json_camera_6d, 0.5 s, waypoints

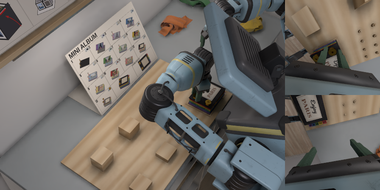R 309 -192 1565, 1 64 77, -82 -43 37, 110. L 222 1 1519, -2 65 76, -26 -74 62, 31. Base. Camera 1224, 0 -65 -76
{"right": {"position": [0.309, -0.192, 1.565], "rotation": [-0.573, 0.634, -0.520, -0.820, -0.435, 0.373], "gripper": 0.110}, "left": {"position": [0.222, 0.001, 1.519], "rotation": [-0.966, 0.184, -0.182, -0.258, -0.739, 0.623], "gripper": 0.031}, "base": [0.000, 0.000, 0.000]}

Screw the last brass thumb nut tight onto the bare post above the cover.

{"right": {"position": [0.309, -0.192, 1.566], "rotation": [-0.580, 0.629, -0.518, -0.815, -0.444, 0.373], "gripper": 0.110}, "left": {"position": [0.221, 0.001, 1.519], "rotation": [-0.953, -0.242, 0.180, 0.301, -0.724, 0.620], "gripper": 0.015}, "base": [-0.001, 0.000, 0.000]}
